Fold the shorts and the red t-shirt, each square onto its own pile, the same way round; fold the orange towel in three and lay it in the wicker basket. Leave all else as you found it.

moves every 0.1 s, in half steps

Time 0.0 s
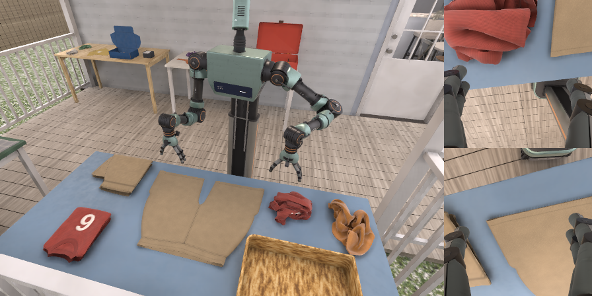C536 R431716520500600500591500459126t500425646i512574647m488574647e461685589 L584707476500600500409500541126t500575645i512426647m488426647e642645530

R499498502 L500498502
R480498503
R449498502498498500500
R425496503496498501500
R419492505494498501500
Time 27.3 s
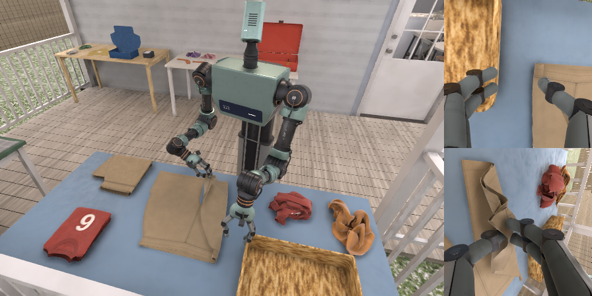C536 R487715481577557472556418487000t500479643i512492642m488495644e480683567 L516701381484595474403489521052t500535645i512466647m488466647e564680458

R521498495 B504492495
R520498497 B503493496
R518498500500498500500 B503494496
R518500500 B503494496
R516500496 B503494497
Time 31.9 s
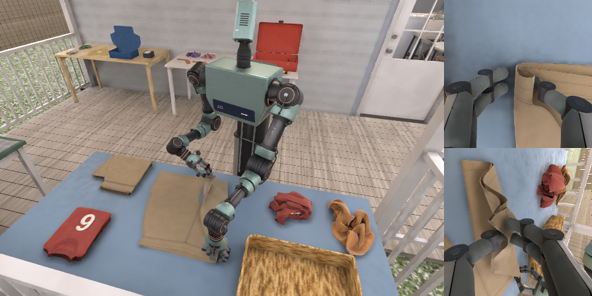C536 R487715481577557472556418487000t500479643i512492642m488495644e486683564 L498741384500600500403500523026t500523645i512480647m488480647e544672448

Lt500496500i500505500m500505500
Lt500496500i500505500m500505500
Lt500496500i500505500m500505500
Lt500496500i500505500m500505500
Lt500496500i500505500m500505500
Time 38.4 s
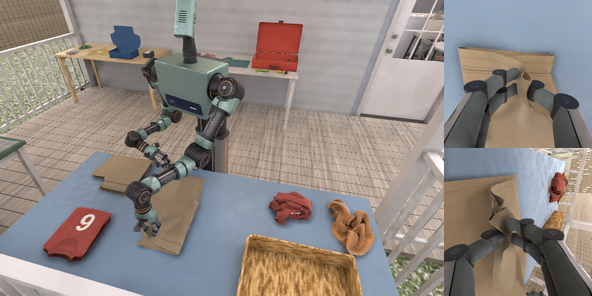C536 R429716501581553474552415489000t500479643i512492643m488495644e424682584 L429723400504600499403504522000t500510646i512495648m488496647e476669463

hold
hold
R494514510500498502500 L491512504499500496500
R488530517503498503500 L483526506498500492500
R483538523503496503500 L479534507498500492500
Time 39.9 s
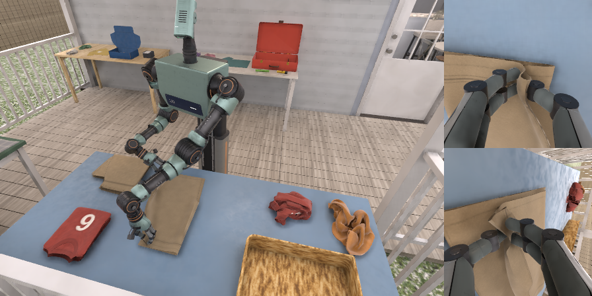C536 R423733509579559482557419487000t500479643i512492642m488495644e418682585 L423739401517599496404517522000t500510646i512495648m488496647e467660459

hold
L503498503
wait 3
L502498501
Rt500525489i500487491m500484489 Lt500468479i500526484m500525485
Rt500514495i500503498m500501497 Lt500486490i500509493m500507493
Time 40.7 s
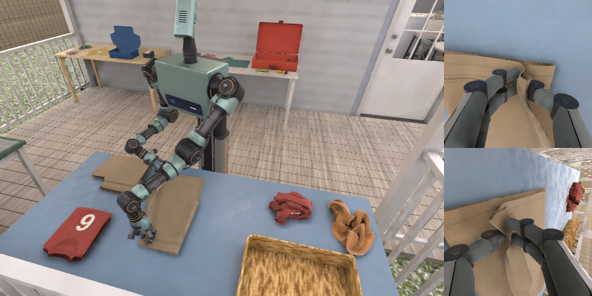C536 R423733509579559482557419487000t500479643i512492643m488495644e418682585 L423739401517599497404517522000t500510646i512495648m488496647e467660459

Rt500500501i500524503m500522502 Lt500509498i500486498m500485499
Rt500492503i500529504m500530503 Lt500520500i500477499m500476500
Rt500488504i500532504m500531503 Lt500523501i500474500m500473501
Rt500491502i500520502m500518501 Lt500516502i500483501m500482501
Rt500497500i500509500m500507500 Lt500506500i500493500m500493500
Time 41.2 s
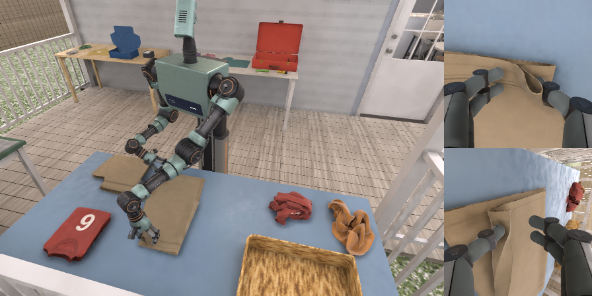C536 R423733509579559482557419487036t500472646i512525647m488526647e418682585 L423739401517599497404517522042t500530645i512471646m488471647e467660459

Ri500502500 Li500499500
Rm500499500 Lt500499500m500501500
hold
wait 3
R489502505502500508500 L493496504501500504500
R477502507503500514500 L481494507502500510500
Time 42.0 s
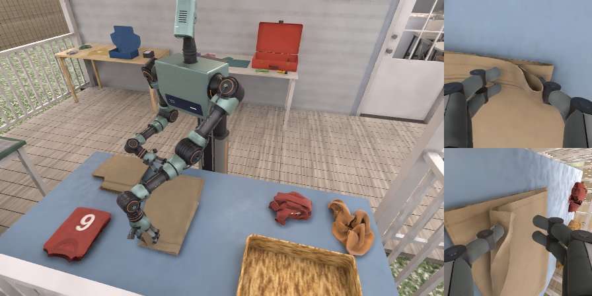C536 R421734509577562483560421486038t500472645i512527646m488527646e418682585 L422738402515599497404515522043t500530646i512470646m488470647e467660459

R471502509504500518500 L475492506501500514500
R471502507502500518500 L477494507502500516500
R471500507502500516500 L479492507503500514500
R471498509504500516500 L481488507503500514500
R471496509503500514500 L485482506503500512500
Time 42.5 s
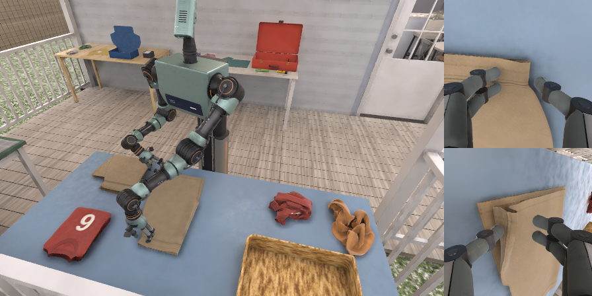C536 R413735511567573485571431484038t500472645i512527646m488527646e414682588 L415737403502600499402502522043t500530646i512470646m488470647e467662460

R471496507503500514500 L489478507502500510500
R469496507503500514500 L491472506502500508500
R473496508503500512500 L493474506502500508500
R483498506502500508500 L497484503
L500494502
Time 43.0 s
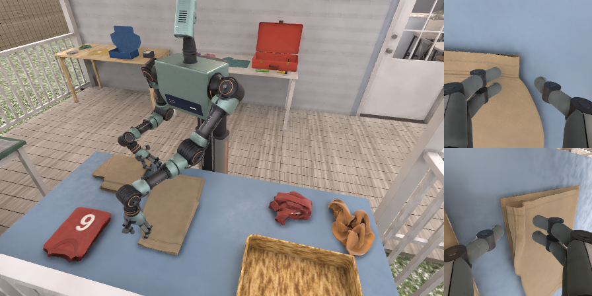C536 R406734513560579486577439482038t500472645i512527646m488527646e410681590 L413732404496600501403496522043t500530646i512470646m488470647e468664462

hold
L502498501
hold
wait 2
R485482489505514503500t500497500i500503500m500503500 L504492499500514500500t500503500i500498500m500498500
R468468477512528505500t500488500i500511500m500512500 L508488498500528498500t500511500i500489500m500489500
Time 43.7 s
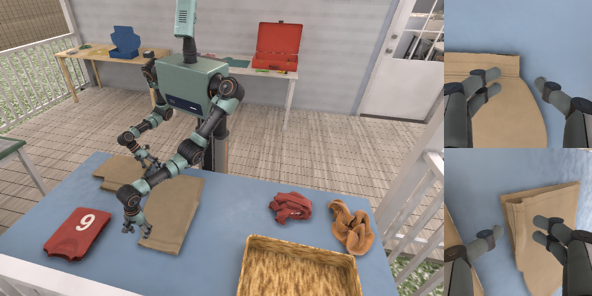C536 R404732511558580485576440476040t500471645i512528646m488528646e409681590 L413731404497600501404497528045t500531646i512470646m488470647e468664462

R458462469514534507500t500483500i500517500m500517500 L509484496498536499500t500515500i500486500m500485500
R459468466514534507500m500515500 L510486498498534500500
R461470464512534509500 L510486498500534500500i500493500m500493500
R460472462514534509500 L508488500500536498500
R460474460514534507500 L508488498500536498500
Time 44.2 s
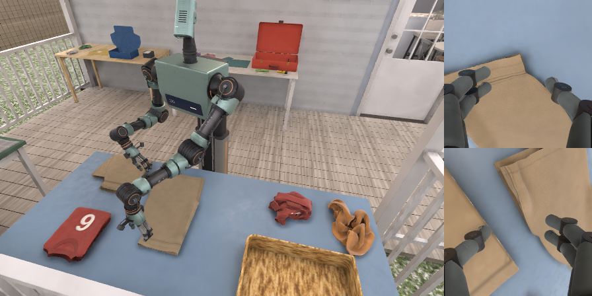C536 R392724501547586479568450446072t500455645i512544646m488544646e402682585 L415728403498600501418498557072t500545646i512456646m488456647e469664463

R459478458514536507500 L506490501500536498500
R461482458512534507500 L506490499498534499500
R462484453512534507500 L506490499498536500500
R467488456514534507500 L508490498500536500500
R472490459516534507500 L506490499500534498500
